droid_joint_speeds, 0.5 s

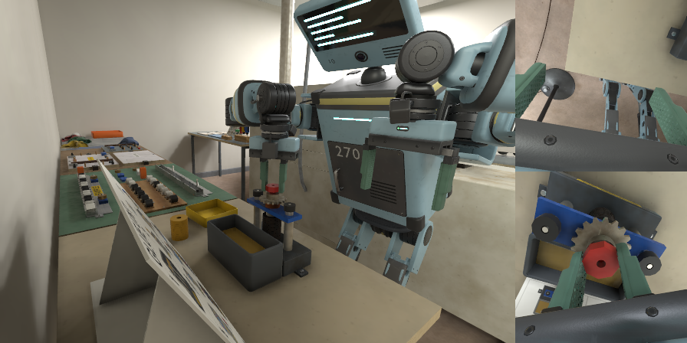R joints 114 13 -84 91 92 -97 -135, 472 -2 179, 0 0 -100, -56 83 0, 32. L joints 125 59 -86 117 -77 99 -120, 424 272 233, 1 -2 -100, 0 -100 2, 110. Torso joints 447. Base. Camera 873 472 369, -58 -78 -24, -80 59 2

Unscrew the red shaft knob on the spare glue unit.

[0.00, 0.01, 0.00, 0.00, 0.00, 0.01, -0.87, 0.61, 0.00, 0.00, 0.00, 0.00, 0.00, 0.00, 0.00, 0.00, -0.001, 0.000, 0.000, 0.000]
